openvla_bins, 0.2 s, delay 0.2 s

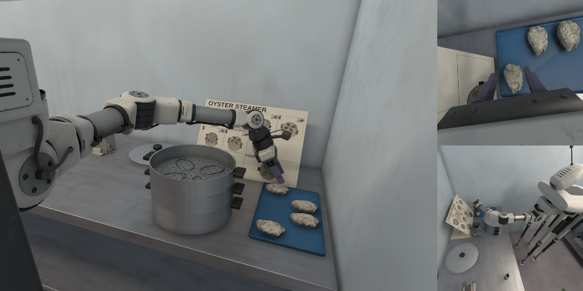R 217 104 889, 48 84 23, -20 36 -91, 57. Base. Camera 483, 6 -93 -37

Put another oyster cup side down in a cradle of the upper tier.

127 141 133 128 128 128 133 128 128 128
